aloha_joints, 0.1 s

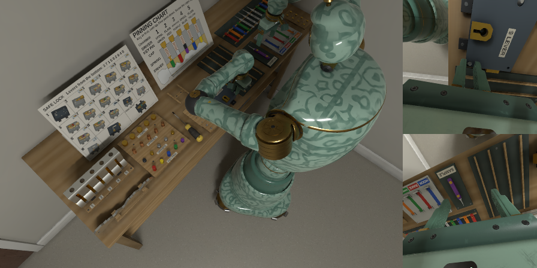R joints 119 69 -118 126 -116 97 -144, 370 -306 1048, 0 0 -100, 17 99 0, 83. L joints 75 4 -94 99 103 -107 34, 343 -57 919, 0 -1 -100, 99 -10 0, 15. Torso joints 378. Base. Camera 28 653 1950, 25 -37 -89, -78 -63 4
[1.301, 0.065, -1.634, 1.722, 1.792, -1.865, 0.594, 0.14, 2.075, 1.196, -2.052, 2.205, -2.022, 1.694, -2.516, 0.75, 0.378, 0.000, 0.000, 0.000]

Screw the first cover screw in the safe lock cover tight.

[1.342, 0.059, -1.675, 1.717, 1.807, -1.810, 1.103, 0.14, 2.075, 1.196, -2.052, 2.205, -2.022, 1.694, -2.516, 0.75, 0.377, 0.000, 0.000, 0.000]
